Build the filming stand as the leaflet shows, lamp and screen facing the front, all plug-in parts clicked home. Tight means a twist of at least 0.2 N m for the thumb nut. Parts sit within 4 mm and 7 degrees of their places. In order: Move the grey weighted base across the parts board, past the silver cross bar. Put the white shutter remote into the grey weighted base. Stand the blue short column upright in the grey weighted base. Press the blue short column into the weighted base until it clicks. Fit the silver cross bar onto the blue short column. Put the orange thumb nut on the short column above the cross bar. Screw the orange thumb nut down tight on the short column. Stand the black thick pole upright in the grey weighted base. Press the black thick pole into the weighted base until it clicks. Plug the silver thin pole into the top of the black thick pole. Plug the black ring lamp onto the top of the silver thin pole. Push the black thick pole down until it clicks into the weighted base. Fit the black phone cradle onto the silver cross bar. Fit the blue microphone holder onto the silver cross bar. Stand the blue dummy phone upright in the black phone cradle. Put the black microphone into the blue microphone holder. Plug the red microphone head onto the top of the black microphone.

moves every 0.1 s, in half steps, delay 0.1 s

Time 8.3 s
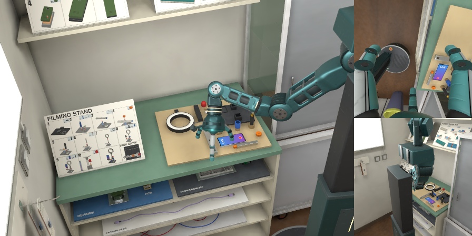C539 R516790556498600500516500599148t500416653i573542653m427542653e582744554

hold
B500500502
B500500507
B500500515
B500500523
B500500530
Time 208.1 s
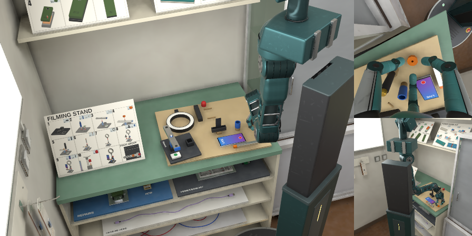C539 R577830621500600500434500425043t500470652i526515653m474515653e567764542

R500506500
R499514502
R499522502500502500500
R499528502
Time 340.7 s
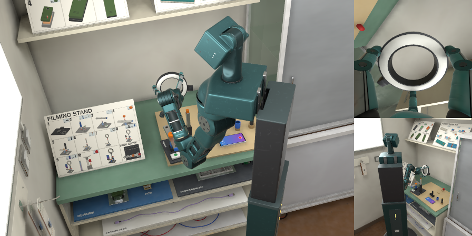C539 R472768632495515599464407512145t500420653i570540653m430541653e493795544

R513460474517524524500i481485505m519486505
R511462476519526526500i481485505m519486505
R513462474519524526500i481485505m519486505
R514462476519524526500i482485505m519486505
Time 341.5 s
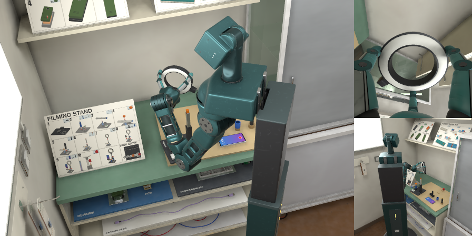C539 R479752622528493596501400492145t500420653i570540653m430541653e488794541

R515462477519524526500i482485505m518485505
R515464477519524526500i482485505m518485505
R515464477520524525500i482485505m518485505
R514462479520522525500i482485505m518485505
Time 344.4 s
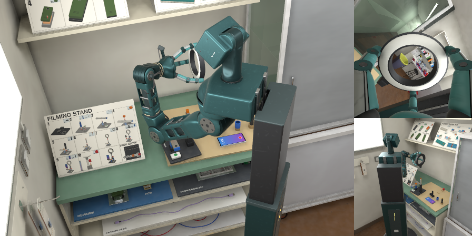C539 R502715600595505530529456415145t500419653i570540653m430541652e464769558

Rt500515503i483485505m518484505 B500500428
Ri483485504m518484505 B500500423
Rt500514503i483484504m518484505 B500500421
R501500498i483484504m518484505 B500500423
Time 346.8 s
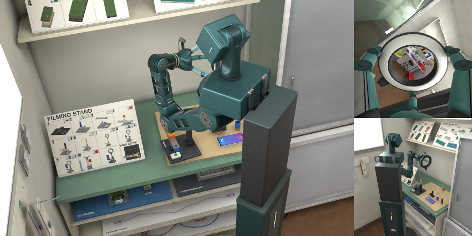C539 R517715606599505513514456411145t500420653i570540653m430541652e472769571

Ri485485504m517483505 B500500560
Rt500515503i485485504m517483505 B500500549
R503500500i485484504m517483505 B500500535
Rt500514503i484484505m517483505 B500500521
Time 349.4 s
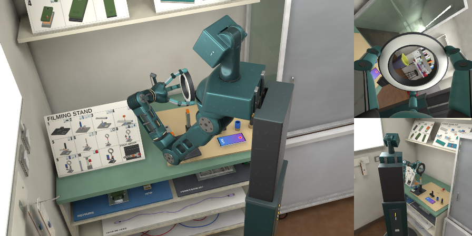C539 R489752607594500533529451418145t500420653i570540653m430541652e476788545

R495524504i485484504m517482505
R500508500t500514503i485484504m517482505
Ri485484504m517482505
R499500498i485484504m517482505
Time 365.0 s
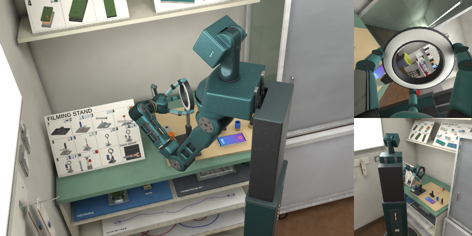C539 R488766607594502534531450419141t500428655i581547648m439535656e482793540

R503496500
hold
R503498500
hold
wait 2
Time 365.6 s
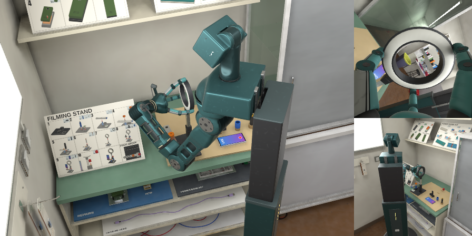C539 R488765607594502534531450419141t500428655i581547648m439535656e482793540

R503496500t500521502i460477510m529482501
Rm529482501
R501496502m529482501
Rm529481501
Rm529481501
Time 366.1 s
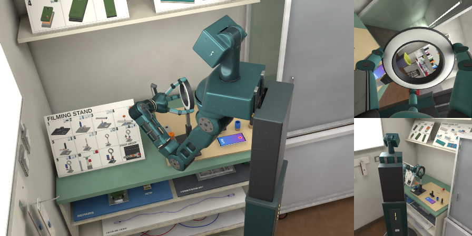C539 R488765608594502534531450419141t500428655i581547648m439535656e481793540

Rm529481501
Rm529481501
Rm529481501
Rm529481501
R502500499m528481501
R502502499m528480501
R503504500t500516502i471483510m521485502
Rt500505501i490494505m507495501
Rt500499500i501500500m499500500
Rt500499500i501500499
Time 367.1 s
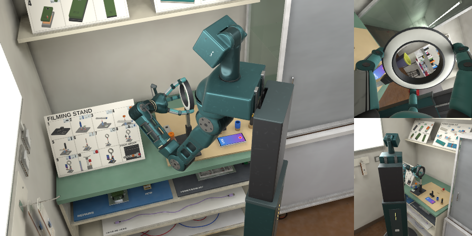C539 R488765607594502534530450419142t500427655i582547647m439535656e482793540

Rt500498500i501500499m499501501
Rt500498501i501501499m499501501
R499500498t500492498i504502496m493504497
Rt500485493i505503495m486508493
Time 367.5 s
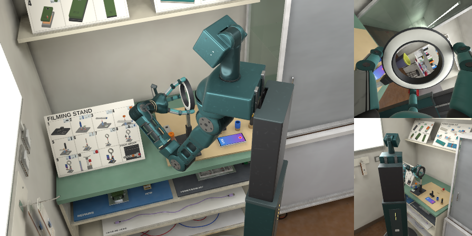C539 R488765608594501534530450419147t500424655i583548646m436537656e482793540

Rt500486493i502501497m486508492
Rt500491495i499500500m490506494
Rt500496498i497498503m495503497
Rt500498499i496498504
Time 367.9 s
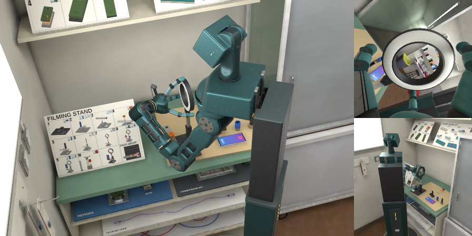C539 R488765608594500534530450419148t500409649i586550642m423545649e482793540

Ri496498503m498501499
Ri496498502
hold
hold
R500498500i499499502
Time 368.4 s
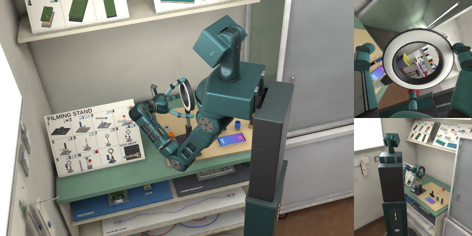C539 R488765607594500534530450419148t500407647i582547646m420546647e482793540

R500494500i498499502
R500490500
R500488500
R497488500i500500499
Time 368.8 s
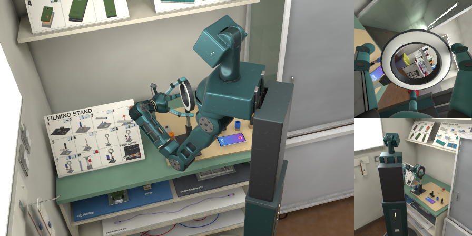C539 R488764608594500534530450419148t500407647i580546648m420546647e481793540

R489490496
R481494493i501500500
R471496488
R466498487t500503502i499500501m502499502
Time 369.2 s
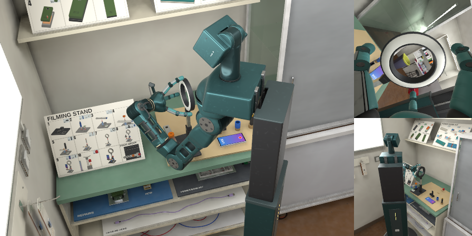C539 R485762607594500534530450419148t500407648i581547647m420546647e480792541

R470500489t500509505i494497504m507496505
R481500493t500512505i489494505m511494505
R492500497t500510503i489494504m512493503
R497500500t500507500i491495502m510494501
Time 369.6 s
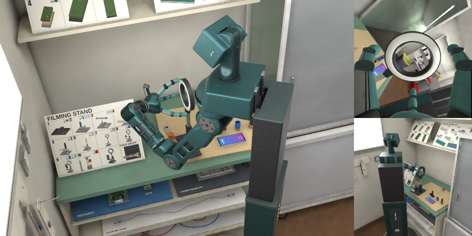C539 R480762604594500534530450419148t500417652i574543651m427542652e476791540

Rt500503500i491495501m510494500
Rt500502500i489494500m510494500
Rt500505500i490494500m510494500
R500494500t500510500i490494500m510494500
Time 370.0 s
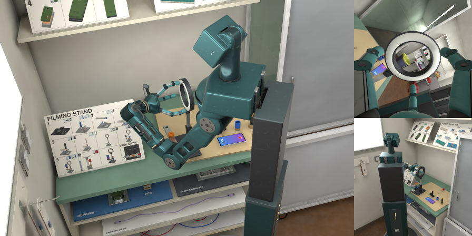C539 R480762605594500534530450419128t500422653i561535652m441534652e476790540

R500484500t500510500i489494500m511494500e502486499
R500470500t500509500i489494500m511494500e502470499
R500458500t500508500i490494500m511494500e502458499
R502450499t500508500i490494500m510494500e498454501
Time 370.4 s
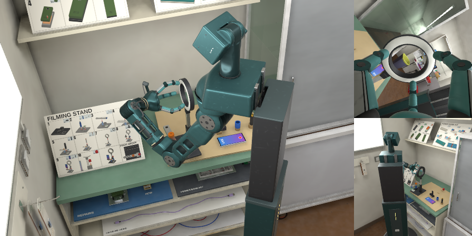C539 R480758605594500534530450419100t500435653i549528652m454527652e476787540

R502446499t500509500i490494500m510494500e497452503
R500448500t500510500i490494500m510494500e498454501
R500452500t500510500i490494500m510494500e498454501
R500456500t500510500i490494500m504497500e500456500
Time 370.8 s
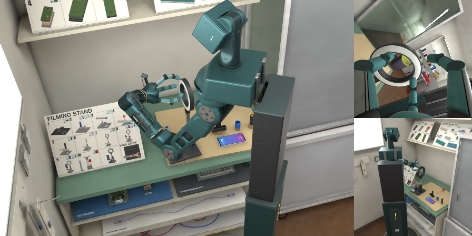C539 R480747604594500534530450419074t500446653i537521653m466520653e475778541

R500458500t500512500i496497500m504497500e502458499
R500458500t500512500i496498500e502458499
R500458500t500512500e502458499
R500458500t500504499i493496499m506496499e502458499
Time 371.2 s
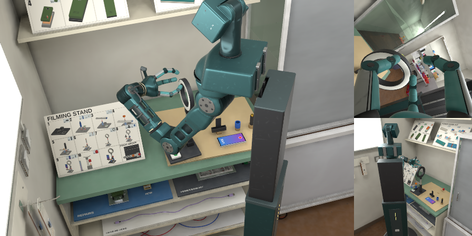C539 R480738604594500534530450419055t500461653i530517652m471517652e475769541

R500458500t500509497i485491495m515492495e500458500
R500458500t500503500i501500500m499500500e500458500
R500456500e500458500
R500458500e500458500
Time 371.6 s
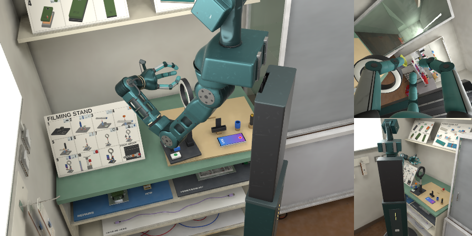C539 R480729604594500534530450419039t500468652i523513651m477513651e475760541

R500462500e503460497
R500472500e506462495
R500486500
hold
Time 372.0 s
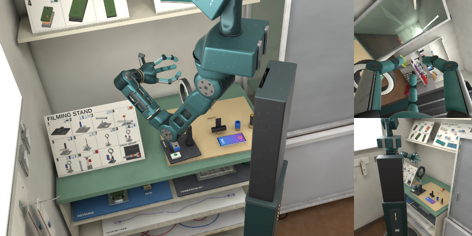C539 R480722604594500534530450419048t500468653i528516652m472516652e476752540

hold
hold
hold
R501502502501498504500
R501506504502496512500
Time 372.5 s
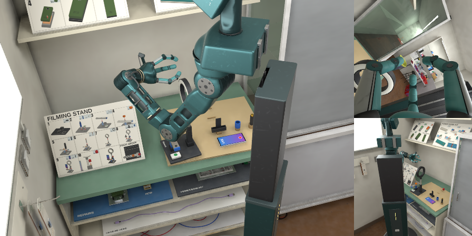C539 R480722605594500534530450419049t500468653i528516652m472516652e476751540

R501512507503492521500
R502516509503490529500
R502518512503490534500
R500518513503490537500
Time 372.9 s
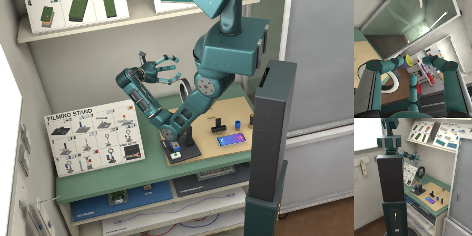C539 R480725606591512539540456420049t500468653i528516652m472516652e477751540

R499518514504488539500
R499520514504488539500
R497518515504490539500
R496518517504490539500
